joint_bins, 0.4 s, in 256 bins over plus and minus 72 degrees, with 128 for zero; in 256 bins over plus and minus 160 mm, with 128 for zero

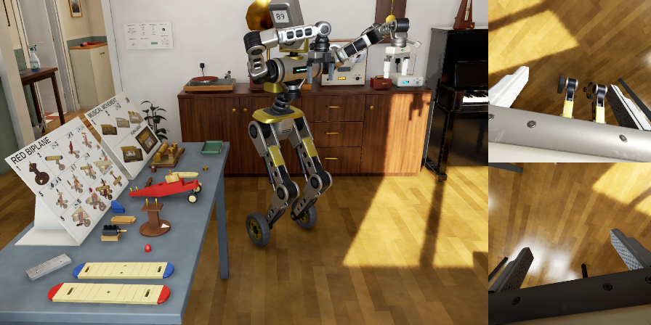R joints 130 34 -100 100 -55 97 -115, 384 -122 305, 0 0 -100, 0 100 0, 110. L joints 128 30 -115 68 -59 98 -147, 512 213 305, 0 0 -100, 0 -100 0, 110. Torso joints 310. Base. Camera 1694 -1310 612, -80 48 -37, 52 85 -3

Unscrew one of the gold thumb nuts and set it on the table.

128 128 128 128 128 128 128 255 128 128 128 128 128 128 128 255 128 175 122 103
